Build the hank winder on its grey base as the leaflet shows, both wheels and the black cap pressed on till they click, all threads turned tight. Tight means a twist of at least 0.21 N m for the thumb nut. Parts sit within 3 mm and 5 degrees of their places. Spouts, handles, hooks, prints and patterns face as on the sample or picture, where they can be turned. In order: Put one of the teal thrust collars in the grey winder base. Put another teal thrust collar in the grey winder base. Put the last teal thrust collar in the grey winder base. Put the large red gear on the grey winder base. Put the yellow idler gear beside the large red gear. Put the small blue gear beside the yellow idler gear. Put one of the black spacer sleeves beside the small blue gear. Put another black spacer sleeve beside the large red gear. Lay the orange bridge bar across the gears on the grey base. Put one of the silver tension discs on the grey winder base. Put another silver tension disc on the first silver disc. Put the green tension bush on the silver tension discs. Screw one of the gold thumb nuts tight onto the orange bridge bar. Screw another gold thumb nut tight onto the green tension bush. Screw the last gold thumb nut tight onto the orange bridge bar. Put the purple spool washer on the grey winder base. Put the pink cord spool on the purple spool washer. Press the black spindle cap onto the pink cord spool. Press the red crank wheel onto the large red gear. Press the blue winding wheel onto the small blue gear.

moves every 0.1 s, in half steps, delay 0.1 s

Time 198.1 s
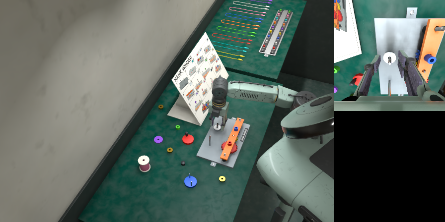C546 R540823534500600500590500456045e626770511

R441458479500556500500
R419470470500566500495
R405480473500568500500e421466523
R403486483500568500500e413466520
R402490501500570500500e408474517
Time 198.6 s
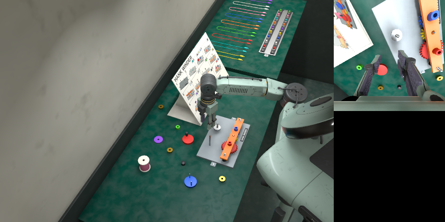C546 R521814528500600500555500416040e608761516

R404496520500570500500e408482513
R412504538499568502500e411492510
R418514550502568501500e414500507
R428534552502568501500e423512506
R438552548502566501500e435520505
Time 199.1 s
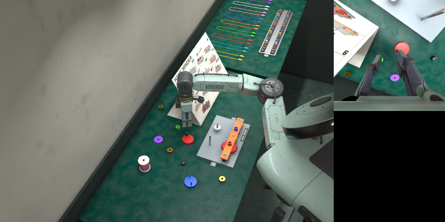C546 R498815536501600500496500400040e584759519

R463556530502548501500
R488548512502528501500
R501534503
R502518501501504503500
R499508502
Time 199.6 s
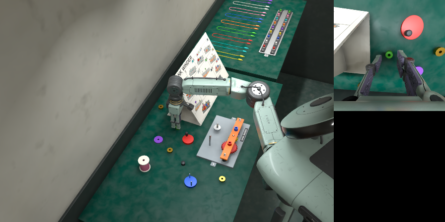C546 R491826541500600500466500406040e579764520

R502502501500500500500
hold
R500500500
R500504500
R500518500
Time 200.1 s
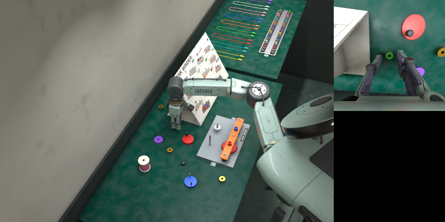C546 R491827541500600500465500406040e579764520

R502534501500500500489
R502534501
R502524501
hold
hold
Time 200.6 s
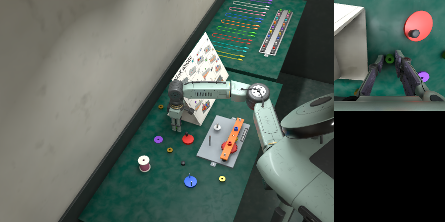C546 R492833541500600500465500406029e580768520

hold
R498500499500500500471
hold
hold
hold
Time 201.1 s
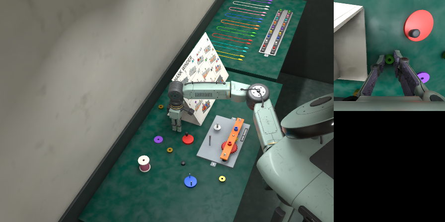C546 R491833541500600500465500406020e579768520

hold
hold
hold
hold
hold
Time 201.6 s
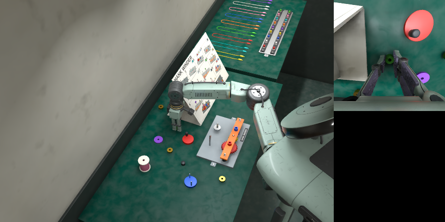C546 R491833541500600500465500406019e579768520

hold
R502484501e503486497
R505468498500496500500e506478496
R519456486500480500500e521474496
R535454474500462500500e541476496
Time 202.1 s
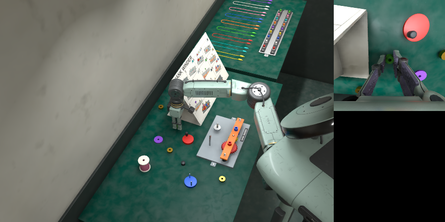C546 R493828540500600500471500404019e581764520

R551456461500446500500e559478495
R563460453500436500500e566482493
R572464454498432499500e576488491
R578468459498430499500e579494488
R583472474498432499500e580502486
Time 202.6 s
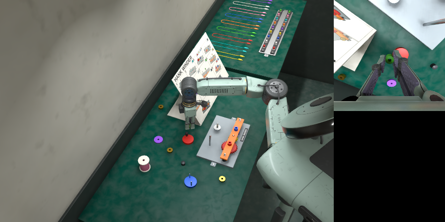C546 R509817529499600501525501403019e600760518

R590474488498430499500e584504481
R589478505499430497500
R590480519501430498500
R588486529498430499500e570522478
R584494532498434499500e564522477
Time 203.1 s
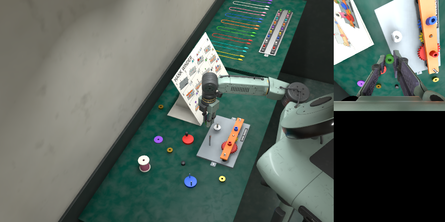C546 R532812531499600500577501437019e620763512

R558510522500452500500
R527524509501472498500
R506524502501488498500
R500516500
R500506500
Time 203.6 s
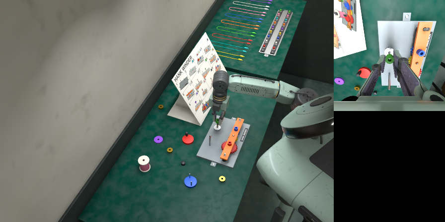C546 R540816534500600500590500457019e627768510

R500502500
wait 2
R500502500
R500504500
R500508500
R500510500
